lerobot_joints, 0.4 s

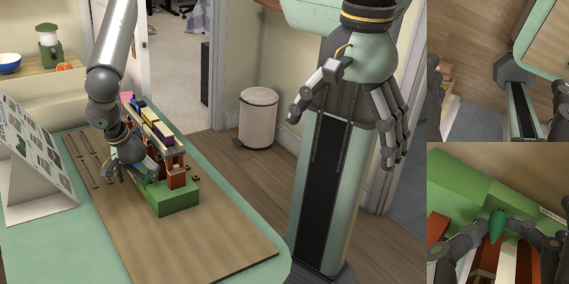R joints 82 28 -128 67 -61 29 -153, 486 -259 72, -38 12 -92, 19 -96 -21, 18, tips 0 -19 145, 23 79 145, 0 16 146, -23 80 144. L joints 134 32 -132 95 -72 34 -126, 562 254 444, 0 0 -100, 0 -100 0, 126, tips 0 76 145, 23 -74 147, 0 -74 147, -23 -74 147. Torso joints 885. Base. Camera 1055 432 729, -66 -54 -53, -65 76 2
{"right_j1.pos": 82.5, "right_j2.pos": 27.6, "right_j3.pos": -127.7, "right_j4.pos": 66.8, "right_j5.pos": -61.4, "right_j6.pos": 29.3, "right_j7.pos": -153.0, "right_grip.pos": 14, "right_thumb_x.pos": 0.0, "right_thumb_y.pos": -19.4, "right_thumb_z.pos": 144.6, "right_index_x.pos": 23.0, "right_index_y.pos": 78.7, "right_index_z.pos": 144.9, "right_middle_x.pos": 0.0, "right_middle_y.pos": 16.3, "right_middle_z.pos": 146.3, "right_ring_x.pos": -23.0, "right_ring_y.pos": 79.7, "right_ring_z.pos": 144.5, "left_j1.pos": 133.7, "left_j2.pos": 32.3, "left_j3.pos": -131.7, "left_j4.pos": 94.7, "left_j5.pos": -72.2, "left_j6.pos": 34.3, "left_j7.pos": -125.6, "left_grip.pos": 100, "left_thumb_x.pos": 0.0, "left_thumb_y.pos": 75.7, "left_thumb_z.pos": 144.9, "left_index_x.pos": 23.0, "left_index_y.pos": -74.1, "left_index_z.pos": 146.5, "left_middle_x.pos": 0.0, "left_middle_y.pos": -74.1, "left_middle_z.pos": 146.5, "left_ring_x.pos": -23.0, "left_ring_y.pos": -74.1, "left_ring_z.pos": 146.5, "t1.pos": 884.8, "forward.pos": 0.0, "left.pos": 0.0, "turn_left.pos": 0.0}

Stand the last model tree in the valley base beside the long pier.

{"right_j1.pos": 82.2, "right_j2.pos": 27.7, "right_j3.pos": -127.7, "right_j4.pos": 66.8, "right_j5.pos": -61.2, "right_j6.pos": 29.0, "right_j7.pos": -152.9, "right_grip.pos": 18, "right_thumb_x.pos": 0.0, "right_thumb_y.pos": -22.7, "right_thumb_z.pos": 144.7, "right_index_x.pos": 23.0, "right_index_y.pos": 79.8, "right_index_z.pos": 145.0, "right_middle_x.pos": 0.0, "right_middle_y.pos": 19.4, "right_middle_z.pos": 146.3, "right_ring_x.pos": -23.0, "right_ring_y.pos": 79.9, "right_ring_z.pos": 144.6, "left_j1.pos": 133.8, "left_j2.pos": 32.3, "left_j3.pos": -131.6, "left_j4.pos": 94.8, "left_j5.pos": -72.2, "left_j6.pos": 34.3, "left_j7.pos": -125.6, "left_grip.pos": 100, "left_thumb_x.pos": 0.0, "left_thumb_y.pos": 75.8, "left_thumb_z.pos": 144.9, "left_index_x.pos": 23.0, "left_index_y.pos": -74.1, "left_index_z.pos": 146.5, "left_middle_x.pos": 0.0, "left_middle_y.pos": -74.1, "left_middle_z.pos": 146.5, "left_ring_x.pos": -23.0, "left_ring_y.pos": -74.1, "left_ring_z.pos": 146.5, "t1.pos": 884.6, "forward.pos": 0.2, "left.pos": -0.1, "turn_left.pos": 0.0}
